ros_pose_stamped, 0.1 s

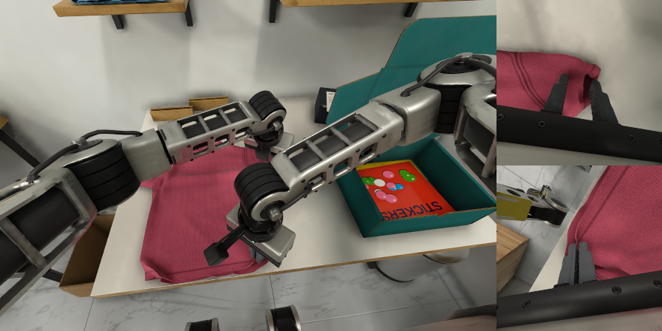R 251 -50 800, -8 0 -100, 72 70 -6, 2. L 502 -126 803, 26 -17 -95, -54 -84 0, 31. Base. Head -8 50. Camera 116 -11 1247, 64 -9 -77, -14 -99 0
right_pose: {position: {x: 0.2505, y: -0.0496, z: 0.8000}, orientation: {x: -0.390, y: -0.920, z: 0.015, w: 0.039}}
right_gripper: {position: 0.0023}
left_pose: {position: {x: 0.5015, y: -0.1264, z: 0.8034}, orientation: {x: 0.948, y: -0.277, z: 0.150, w: 0.046}}
left_gripper: {position: 0.0315}
base: {forward: 0.0000, left: 0.0000, turn_left: 0.000}
head: {pan: -0.139, tilt: 0.874}

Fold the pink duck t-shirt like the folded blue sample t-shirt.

right_gripper: {position: 0.0000}
left_pose: {position: {x: 0.5015, y: -0.1264, z: 0.7994}, orientation: {x: 0.948, y: -0.277, z: 0.150, w: 0.046}}
base: {forward: -0.0002, left: 0.0000, turn_left: 0.000}
